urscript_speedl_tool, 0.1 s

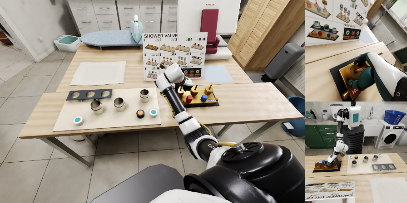R 180 570 545, 0 100 0, 79 0 61, 52, tips 15 13 124, 24 80 125, 6 80 125, -10 41 58, -22 40 52. Base. Camera 630, 2 78 63, 100 -2 0

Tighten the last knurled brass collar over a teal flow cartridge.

speedl(in_tool([0.007, 0.009, 0.000, -0.06, 0.04, -1.90]), a=5)
rq_move(117)
set_thumb([0.000, 0.000, 0.000])
set_index([0.000, 0.000, 0.000])
set_middle([0.011, -0.009, 0.000])
set_ring([0.001, -0.008, 0.038])
set_little([0.000, 0.000, 0.000])
set_base([0.000, 0.000, 0.00])
